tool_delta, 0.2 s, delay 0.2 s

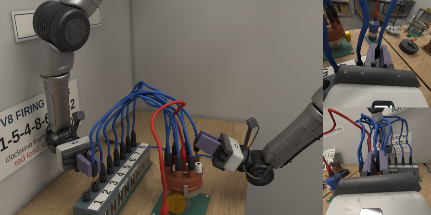R 105 361 714, -89 -46 5, 5 -1 100, 15. L -176 408 662, 67 9 -74, -74 0 -67, 14. Base. Camera 560, 0 35 94, 100 0 0

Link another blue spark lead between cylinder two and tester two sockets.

R494499497500500500486 L492499499500501501486 B500500500
